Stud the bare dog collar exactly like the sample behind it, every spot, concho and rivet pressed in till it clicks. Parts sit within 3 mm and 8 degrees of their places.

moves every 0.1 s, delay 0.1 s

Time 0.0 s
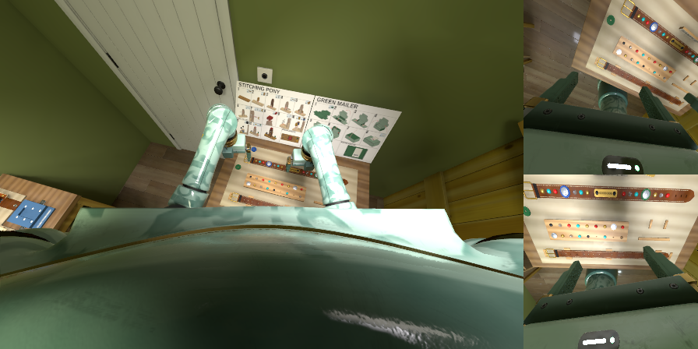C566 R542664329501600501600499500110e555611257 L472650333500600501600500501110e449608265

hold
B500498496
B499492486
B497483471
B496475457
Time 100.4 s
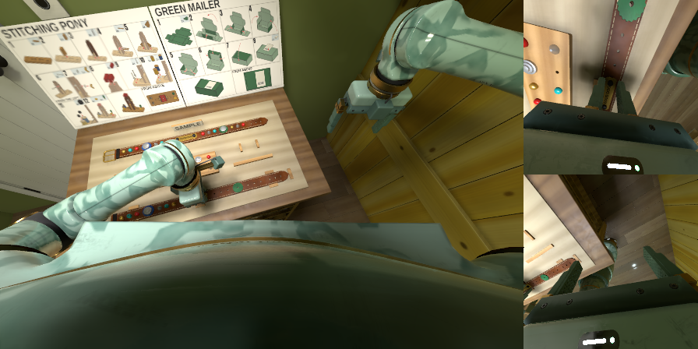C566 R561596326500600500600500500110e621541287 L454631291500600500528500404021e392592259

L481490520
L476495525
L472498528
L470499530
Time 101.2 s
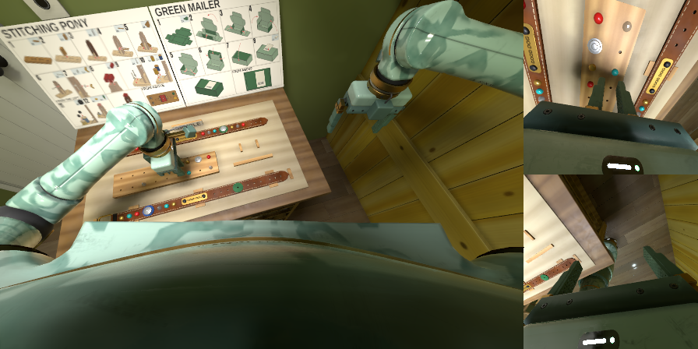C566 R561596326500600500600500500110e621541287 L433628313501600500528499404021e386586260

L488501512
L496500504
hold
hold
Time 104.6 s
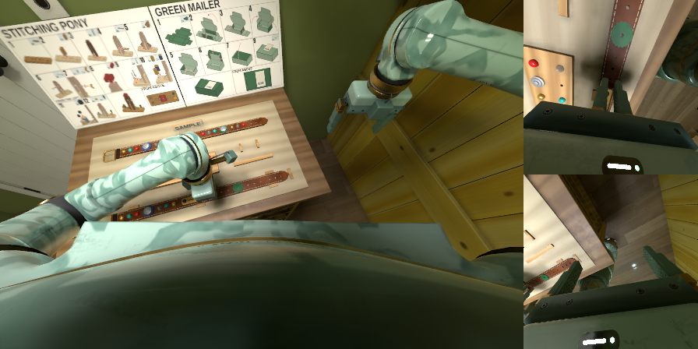C566 R561596326500600500600500500110e621541286 L463629293500600500528500404012e399594266

L500512500
L500513499
L500510499
L500507500e503506491
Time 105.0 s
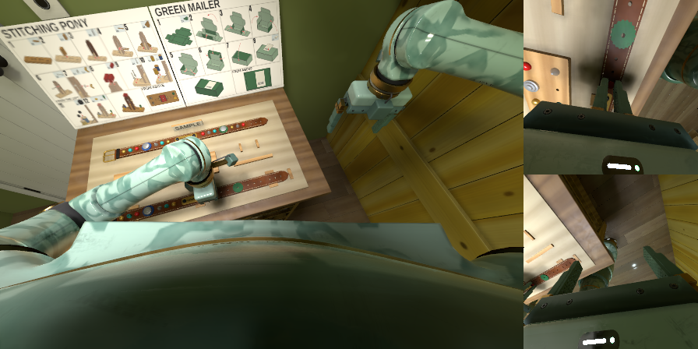C566 R561596326500600500600500500110e621541287 L463634293500600500528500404012e400596263

L500506500
hold
L500502499
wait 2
L500501499
L500500499500500500510
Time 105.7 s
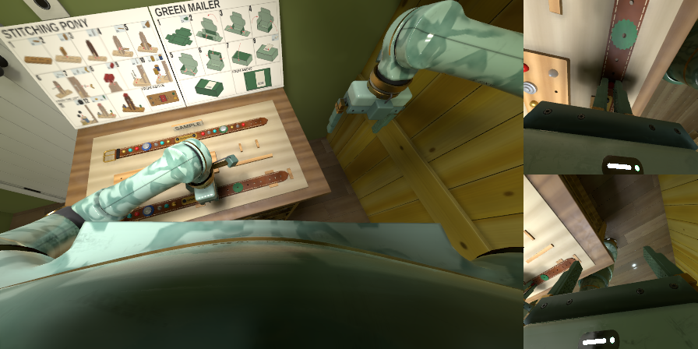C566 R561597326500600500600500500110e621541287 L463635293500600500528500404012e400597262

hold
hold
hold
L500499500
L500494500
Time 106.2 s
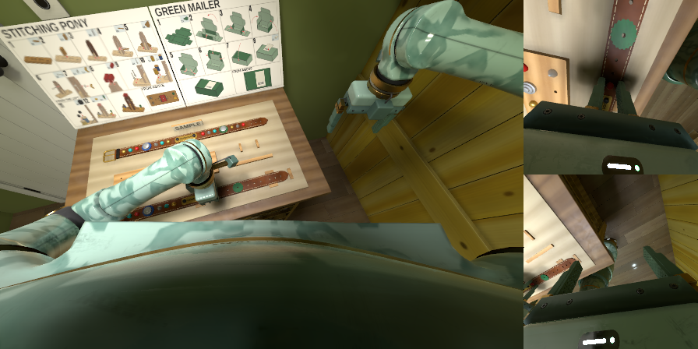C566 R561597326500600500600500500110e621541287 L463635293500600500528500404022e400597261

L500490500
L499492500
hold
hold
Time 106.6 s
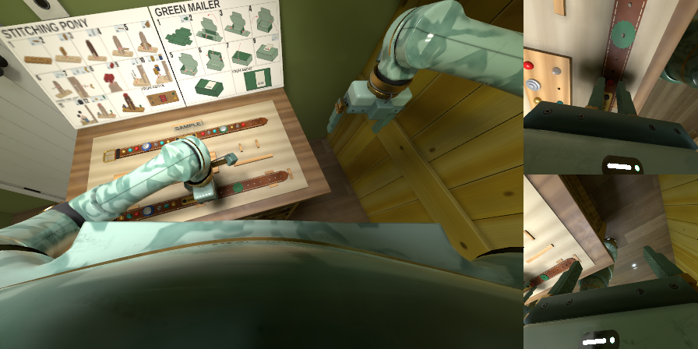C566 R561597326500600500600500500110e621541287 L463632293500600500528500404022e399596264

L501500500500500500478
hold
hold
L500499499
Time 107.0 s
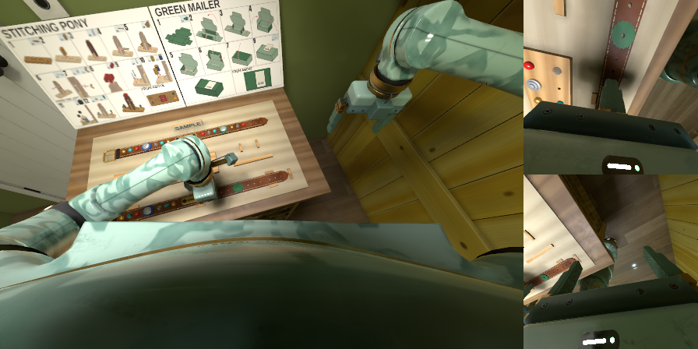C566 R561597326500600500600500500110e621541287 L463632293500600500528500404000e399596264

L500500499
L500504500
L500508500
L500509499
L499512499
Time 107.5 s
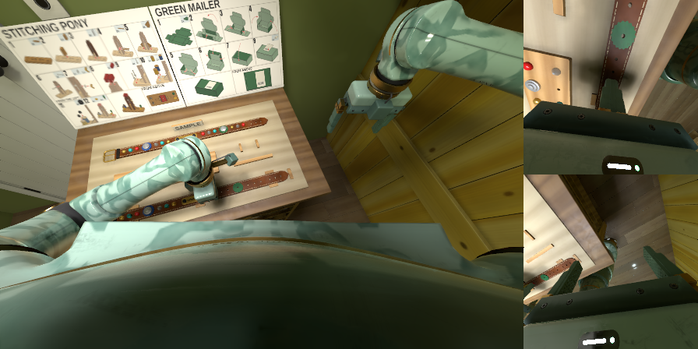C566 R561597326500600500600500500110e621541287 L463633293500600500528500404000e400596263

L499512499
hold
hold
L499504499
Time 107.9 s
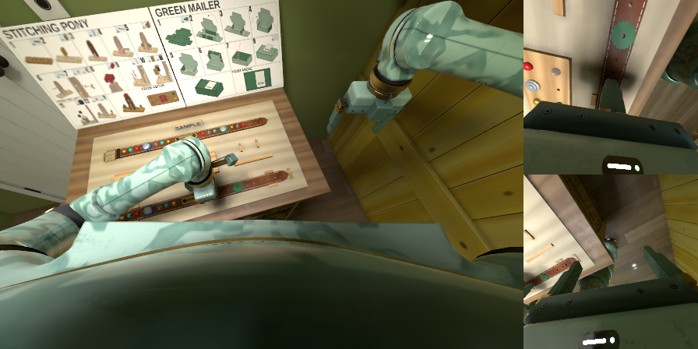C566 R561597326500600500600500500110e621542287 L463633294500600501528501404000e399596263

L498497499e499499501
L491491501e493495500
L482486502500500500522
L469489503
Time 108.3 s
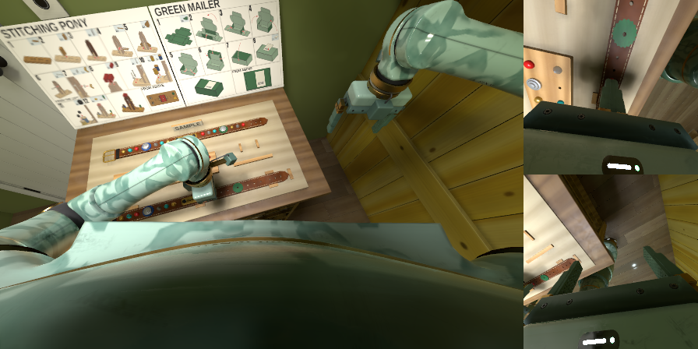C566 R561597326500600500600500500110e621541286 L460631293500600500528500404000e396594263

L458494505
L450497506e467481471
L447498507e468478469
L445499507e469474470
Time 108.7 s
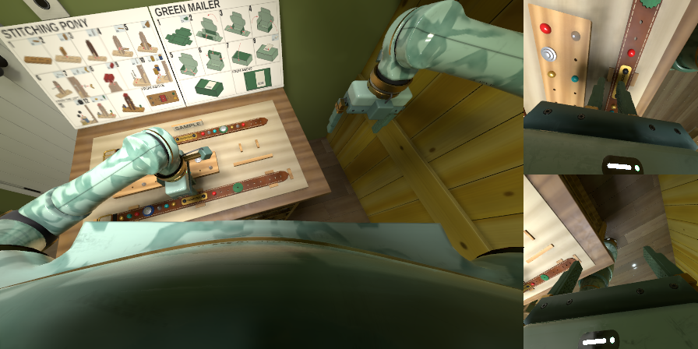C566 R561597326500600500600500500110e621541286 L442628296500600500528500404022e383585252

L445499507e472471472
L445500506e475470474
L445501506e479470477
L452502505e484475482
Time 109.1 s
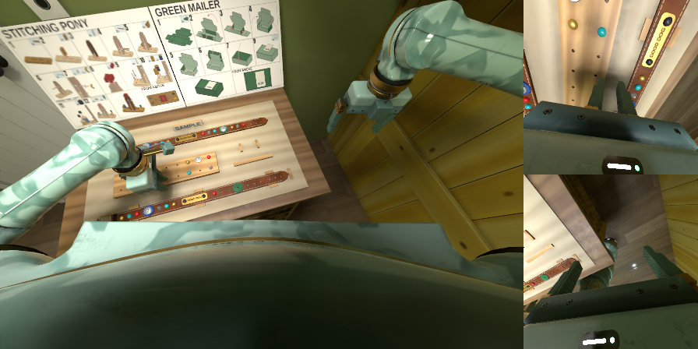C566 R561597326500600500600500500110e621541287 L419628299500600500528500404022e372572241

L463501504e490481488
L479501503
L493500501500499500500
hold
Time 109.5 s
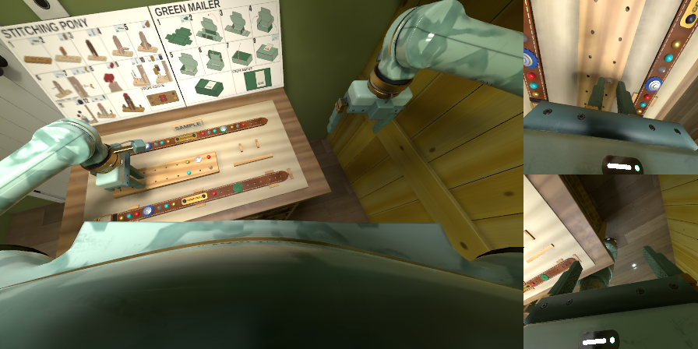C566 R561596326500600500600500500110e621541286 L406628300500600500528500404022e369567238

hold
hold
L501506499
L501512499
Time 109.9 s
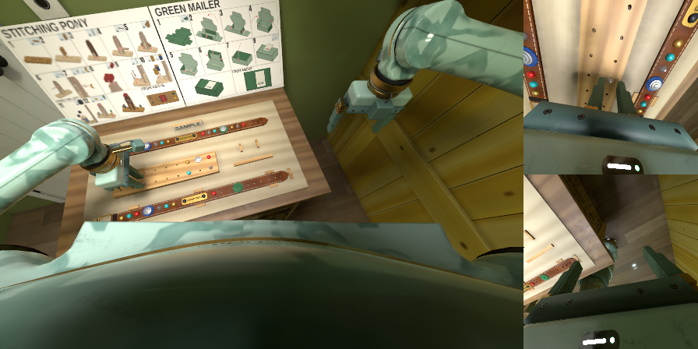C566 R561596326500600500600500500110e621541287 L406629300500600501528500404022e369567238

L501511500
L500507500
hold
L500501499
